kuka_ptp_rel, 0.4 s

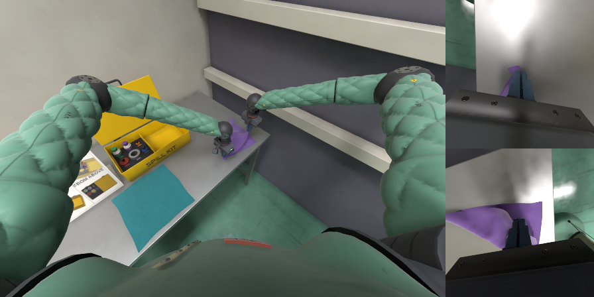R joints 87 42 -114 95 -96 64 -74, 792 -237 76, 0 0 -100, -78 -63 0, 2. L joints 85 18 -118 102 -103 62 -140, 648 -61 29, 0 0 -100, 75 66 0, 2. Torso joints 802. Base. Head -5 52. Camera 142 -10 753, 61 -5 -79, -9 -100 0

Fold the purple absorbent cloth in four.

R: PTP_REL {A1 0.73, A2 -0.23, A3 0.60, A4 0.28, A5 0.62, A6 1.03, A7 0.19}
R: GRIP(5.2)
L: GRIP(5.3)
